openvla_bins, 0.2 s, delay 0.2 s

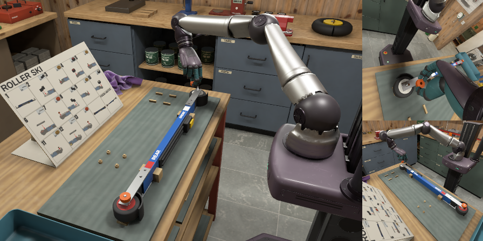R 52 -157 1242, -1 84 54, 37 51 -78, 20, tips 15 28 124, 23 62 125, 6 63 125, -10 43 56, -22 42 50. Base. Camera 676, 1 -83 -55

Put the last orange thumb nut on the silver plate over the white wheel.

131 131 133 128 122 124 12 128 128 128 128 128 128 128 128 128 128 128 128 128 128 128 128 128 128
